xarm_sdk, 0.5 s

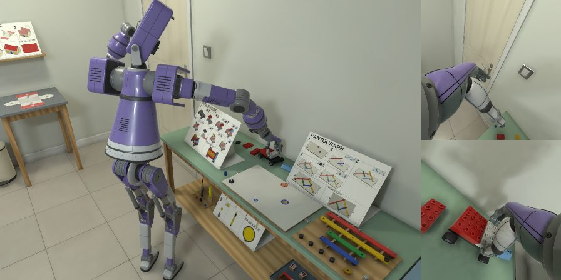R 426 -599 43, -12 -18 -98, 83 -55 0, 58, tips 15 8 124, 24 81 125, 7 81 125, -10 43 56. L 530 227 581, 41 -64 -65, -81 -58 6, 96, tips 15 12 123, 21 -106 124, 4 -106 125, -13 -107 122. Base. Camera -1116 -877 981, 80 36 -48, 40 -91 -1
right.set_servo_cartesian([425.8, -598.9, 42.9, 179.9, 12.2, 56.5])
right.set_gripper_position(512)
right.move_thumb(15.0, 8.4, 124.4)
right.move_index(24.2, 81.0, 125.0)
right.move_middle(6.6, 81.3, 124.9)
right.move_ring(-10.0, 43.2, 55.9)
left.set_servo_cartesian([530.4, 226.6, 580.9, 174.8, -49.3, -50.3])
left.set_gripper_position(850)
left.move_thumb(15.0, 12.0, 123.1)
left.move_index(21.1, -105.6, 124.2)
left.move_middle(4.0, -106.2, 125.3)
left.move_ring(-12.6, -106.9, 121.5)
base.move(0.0, 0.0, 0.0)

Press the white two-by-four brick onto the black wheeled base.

right.set_servo_cartesian([425.0, -594.5, 28.8, 179.9, 12.2, 56.6])
right.set_gripper_position(371)
right.move_thumb(20.4, 57.9, 109.3)
right.move_index(21.7, 56.0, 120.3)
right.move_middle(5.0, 57.3, 117.8)
right.move_ring(-10.0, 42.8, 55.9)
left.set_servo_cartesian([530.5, 226.2, 581.2, 174.9, -49.2, -50.3])
base.move(0.1, -0.1, 0.0)
